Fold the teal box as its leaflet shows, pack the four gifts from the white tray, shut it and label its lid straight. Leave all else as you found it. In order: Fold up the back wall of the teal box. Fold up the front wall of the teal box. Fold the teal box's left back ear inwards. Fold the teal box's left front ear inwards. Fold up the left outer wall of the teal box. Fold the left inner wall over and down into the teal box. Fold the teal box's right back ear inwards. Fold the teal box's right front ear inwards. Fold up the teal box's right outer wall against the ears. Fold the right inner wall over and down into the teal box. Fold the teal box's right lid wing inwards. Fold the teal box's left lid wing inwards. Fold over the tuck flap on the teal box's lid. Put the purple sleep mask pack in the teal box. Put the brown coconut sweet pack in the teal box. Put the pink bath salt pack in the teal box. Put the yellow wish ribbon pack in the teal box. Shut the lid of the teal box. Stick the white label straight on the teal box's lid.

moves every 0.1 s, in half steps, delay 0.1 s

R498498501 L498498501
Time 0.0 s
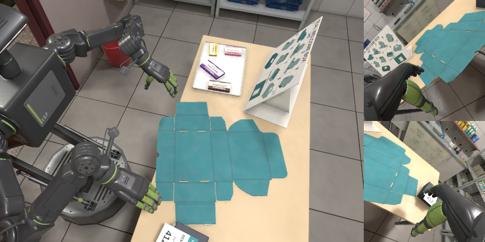C557 R470696316500600501595501470096t515488623i521606624m504606625r487607622l472604602e394688285 L481709425500600500405500530096t515512623i521394624m504394625r487393622l472396602e447691502

R498494501 L498494501
R498484501e500488500 L498484501e500488500
R497472499e500474500 L497472499e500472500
R497460499e500462500 L497460499e500462500
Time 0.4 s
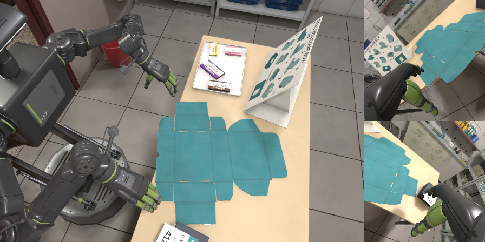C557 R470693316499600501595501470096t515488623i521606624m504606625r487607622l472604602e394685286 L481706425500600500405500530096t515512623i521394624m504394625r487393622l472396602e447688502

R497452499e500454500 L498450501e501456497
R498442501e503448501 L498442501e503452497
R498448501e503452501 L498448501e503454497
R498460501e501464502 L498462501e500462500
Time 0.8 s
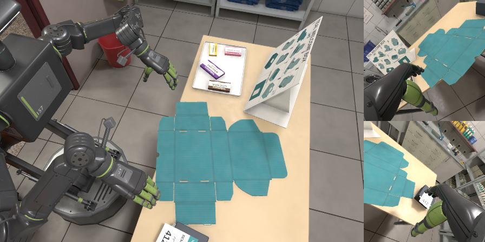C557 R470682316499600501595501470096t515488623i521606624m504606625r487607622l472604602e394675286 L481694425500600500405500530096t515512623i521394624m504394625r487393622l472396602e447678502

R498460501e500464500 L498460501e500462500
R498458501e500462500 L497458499e500462500
R497456499e500458500 L497456499e502460499
R497462499e500464500 L497462499e500464500
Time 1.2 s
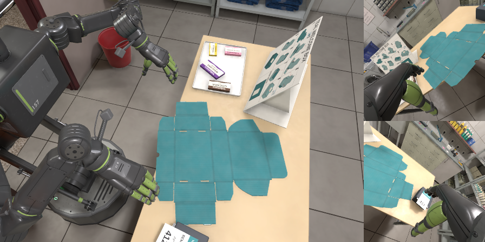C557 R470674316499600501595501470096t515488623i521606624m504606625r487607622l472604602e394667286 L481686425500600500405500530096t515512623i521394624m504394625r487393622l472396602e447669502

R497462499e500462500 L498462501e500462500
R498460501e500462500 L498460501e500462500
R498460501e501462502 L498460501e500462500
R496458502e501460502 L498458501e500460500
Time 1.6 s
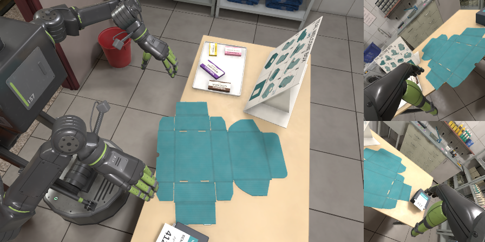C557 R470665316499600501595501470096t515488623i521606624m504606625r487607622l472604602e394658286 L481678425500600500405500530096t515512623i521394624m504394625r487393622l472396602e447661502

R496458502e500460500 L498458501e500460500
R497466499e497464499 L498466501e498464501
R498478501e497476499 L497478499e498474501
hold
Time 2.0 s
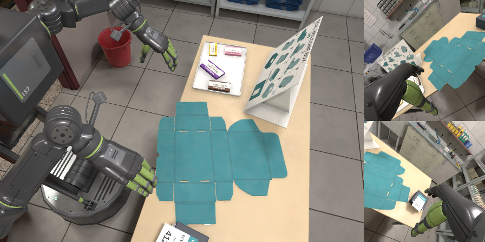C557 R470658316500600501595501470096t515488623i521606624m504606625r487607622l472604602e394651285 L481671425500600500405500530096t515512623i521394624m504394625r487393622l472396602e447653502

hold
hold
hold
hold
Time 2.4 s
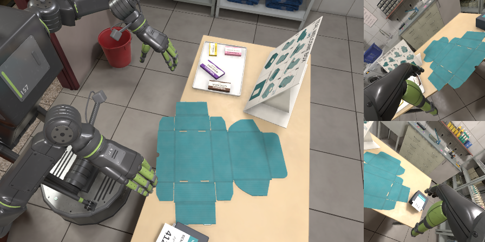C557 R470659316499600501595501470096t515488623i521606624m504606625r487607622l472604602e394651285 L481671425500600500405500530096t515512623i521394624m504394625r487393622l472396602e447653502

B502501501
B510507503
R500498500 B522516507
B533524511
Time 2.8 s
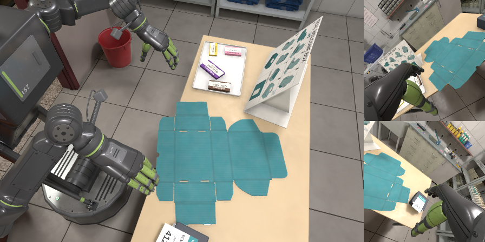C557 R474658318500600501596500471096t515488623i521606624m504606625r487607622l472604602e400651288 L484670426501600501404500529096t515512623i521394624m504394625r487393622l472396602e451653504

B537527513
L509504507 B534525512
B525518508
hold
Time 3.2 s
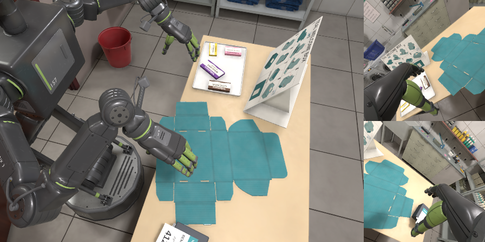C557 R499659330498600500597502474096t515488623i521606624m504606625r487607622l472604602e421651295 L504672438499600500403499526096t515512623i521394624m504394625r487393622l472396602e464653513

hold
hold
hold
hold
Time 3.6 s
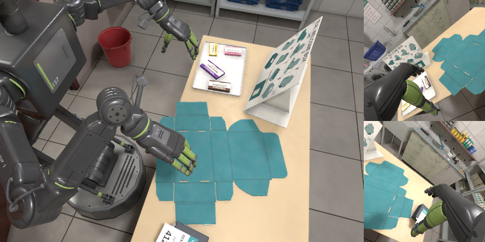C557 R493658327500600501597500474096t515488623i521606624m504606625r487607622l472604602e420651294 L499670436501600500403500526096t515512623i521394624m504394625r487393622l472396602e464653513

hold
hold
hold
hold
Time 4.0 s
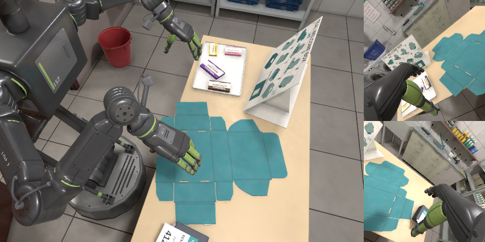C557 R497659329499600501597501474096t515488623i521606624m504606625r487607622l472604602e421651295 L502671438499600500403499526096t515512623i521394624m504394625r487393622l472396602e464653513

hold
hold
Ri499500500m500493500r500499500
Ri497500500m500467494r500480501l501492504 L500500500
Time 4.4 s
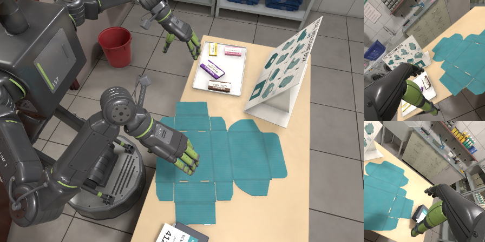C557 R496659328499600501597501474096t515488623i521606624m504605625r487606622l472604602e421651295 L502671437500600500403500526096t515512623i521394624m504394625r487393622l472396602e464653513

Ri495500500m501445473r501448487l503463506
Ri495500500m502449457r502438457l507439486
Rm502472461r502459447l506447460
Rm501492478r502486461l505474456
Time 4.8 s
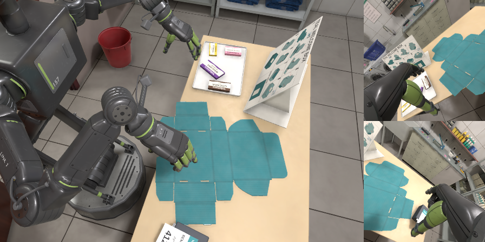C557 R496659328499600501597501474072t515488623i515605624m506545585r489541583l478543589e421651295 L502671437500600500403500526096t515512623i521394624m504394625r487393622l472396602e464653513

Rm500498492r501498487
Rm500500495r500500498
Rr500500498
Rr500501497l500500498 Lt511493502i500495498m500498500
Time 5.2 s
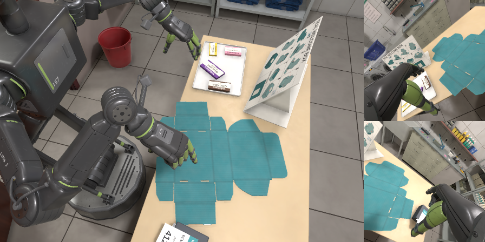C557 R496659328499600501597501474072t515488623i515605624m506544575r490540569l479539563e421651295 L502671437500600500403500526096t515512623i521394624m504394625r487393622l472396602e464653513

Rr500500498 Lt543468499i502485493m500490498r499495498l499499499
Rr500500499l500500498 Lt559437483i504470481m500476494r498486495l496494496
Rr500500499l500500498 Lt544415463i505471479m500462483r497472485l492487490
Lt500414453i504477479m500466480r496470481l491485487
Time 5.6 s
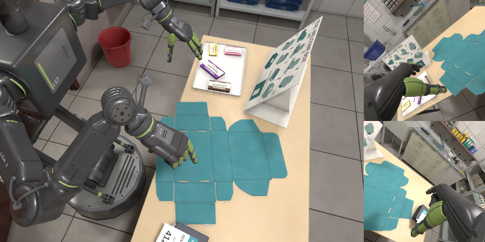C557 R496659328499600501597501474072t515488623i515605624m506544575r490540566l479539561e421651295 L502671437500600500403500526072t577454608i525367608m504368619r486378616l468391599e464653513

Lt483445467i502490489m500483488r497480484l492488488
Lt480475486m500491492r498490490
Lt489493497r499495494
Lt493497499r500496496l499496496
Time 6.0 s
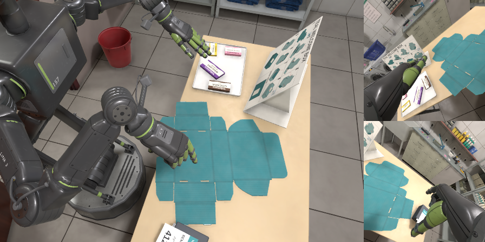C557 R496659328499600501597501474072t515488623i515605624m506544575r490540566l479539560e421651295 L502671437500600500403500526031t559399576i526359601m504347603r483358601l461382591e464653513

Lr500497496
L499502498r500498497
L503508492501502497500r500499499l499498497
L508518483500502496500t501499499r500501500l499498497e508526483
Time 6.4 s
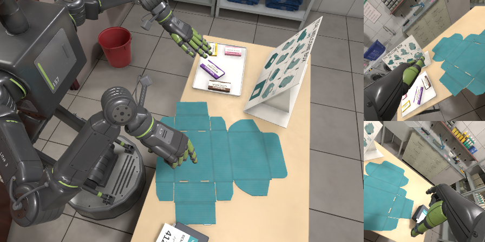C557 R496659328499600501597501474072t515488623i515605624m506544575r490540566l479539560e421651295 L502672437500600500404500526029t555397575i526360601m504346602r482354596l461379588e465654513

L511530476499502494500t500499499r500501501e511544474
L513542468499504494500t500499499e509554470
L513550464499504492500e505564465
L511556460498502490500e500576459
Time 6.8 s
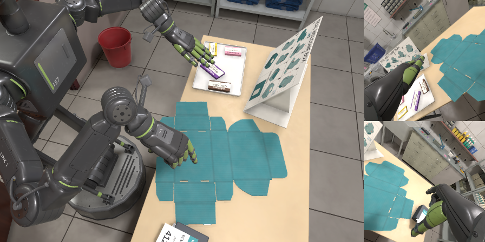C557 R496659328499600501597501474072t515488623i515605624m506544575r490540566l479539560e421651295 L505681430505600500404505529028t555396574i526360601m504346602r483355597l460379588e466665507

L507562460496500491500e491584458
L503568462496498491500e481590456
L498570466497496493500e472592455
L493570473495492493500e460592458
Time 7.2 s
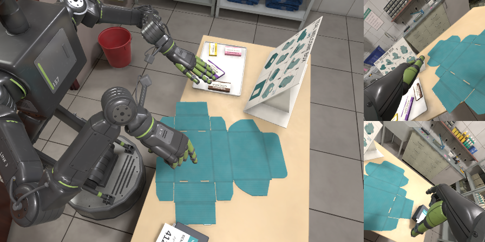C557 R496659328499600501597501474072t515488623i515605624m506544575r490540566l479539560e421651295 L507696422511599498404511527028t555396574i526360601m504346602r483355597l460379588e463684497

R498498501 L489568479496490495500e450588460
L486564487498490496500e445580463
L484558494498488496500e445568467
L482552499499488498500e447558473
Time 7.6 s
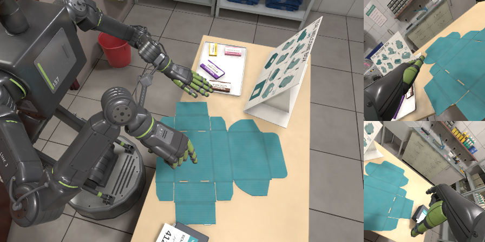C557 R496659328499600501597501474072t515488623i515605624m506544575r490540566l479539560e421651295 L504711418513599497403514519028t555396574i526360601m504346602r483355597l460379588e451701490

L484542503500490500500e454544478
L486532504502492499500e462532483
L491520504502494499500e476520489
L494510502
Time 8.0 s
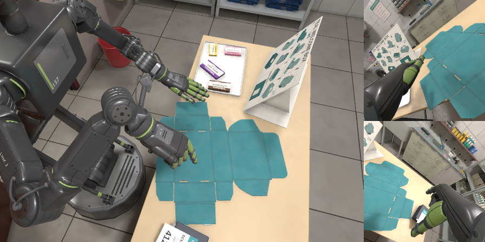C557 R496659328499600501597501474072t515488623i515605624m506544575r490540566l479539560e421651295 L502718419514599498402514513028t555396574i526360601m504346602r483355597l460379588e443709486

hold
hold
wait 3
L496494502
hold
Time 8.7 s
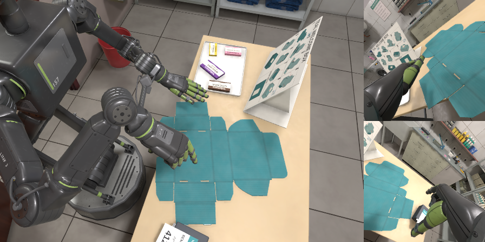C557 R496659328499600501597501474072t515488623i515605624m506544575r490540566l479539560e421651295 L502719419514599498402514513028t555396574i526360601m504346602r483355597l460379588e442709486

hold
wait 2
R499498503
R501500506504500498500
R506502513507498497500
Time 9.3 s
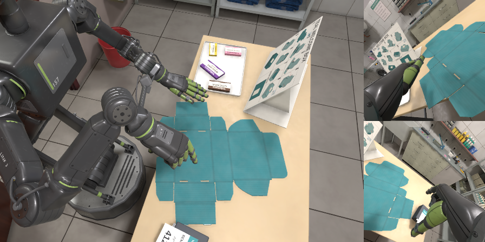C557 R496659329500600502597501474072t515488623i515605624m506544575r490540566l479539560e421651295 L501718419514599498402514513028t555396574i526360601m504346602r483355597l460379588e442709486

R510502519512498497500e500502500
R514504527517496495500e500502500
R516504532521496493500e497506499 L499498503
R518504538527496493500e501510502
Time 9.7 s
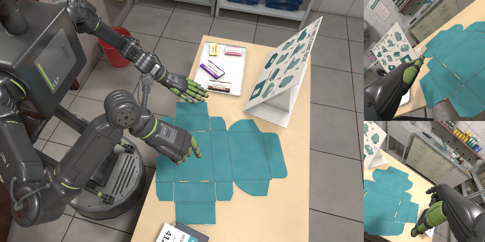C557 R499660334503599514597500477072t515488623i515605624m506544575r490540566l479539560e421652295 L501718419514599498402514513028t555396574i526360601m504346602r483355597l460379588e443709486

R521504543531496491500e498514501
R523502549537498491500e502516504
R525496553544498490500e499518503
R524494555548500490500e499518503
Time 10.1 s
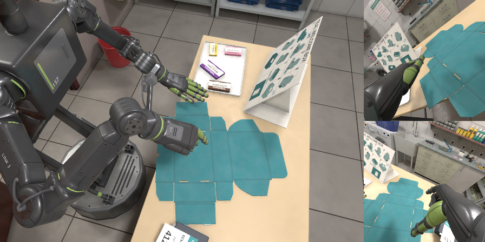C557 R505660346508591541598501479072t515488623i515605624m506544575r490540566l479539560e421655295 L501719419514599498402514513028t555396574i526360601m504346602r483355597l460379588e442709486

R524486555553502491500e499518503
R525480554558502493500e499518503
R528470549564504492500e500522504
R529464542569508494500e497522503
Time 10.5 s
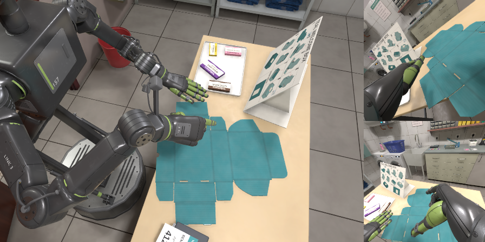C557 R511655358514565575597505478072t515488623i515605624m506544575r490540566l479539560e420659296 L501719419514599498402514513028t555396574i526360601m504346602r483355597l460379588e442709486

R529458531572510495500e494522502
R529452518577512497500e494522502
R533448501582516498500e495526504
R534446483585518501500e496528506
